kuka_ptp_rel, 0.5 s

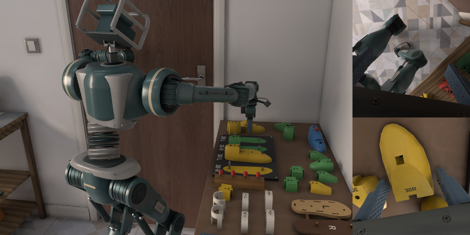R joints 77 39 -87 54 -95 80 -99, 587 -356 21, 0 0 -100, -92 -40 0, 73. L joints 97 41 -77 142 106 -96 147, 250 120 202, 0 -1 -100, 70 -71 1, 110. Torso joints 342. Base. Camera -978 -927 716, 78 51 -36, 53 -85 -4

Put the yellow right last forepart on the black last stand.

R: PTP_REL {A1 -0.27, A2 -0.17, A3 -0.05, A4 -0.36, A5 -0.01, A6 -0.30, A7 0.28}
R: GRIP(47.3)
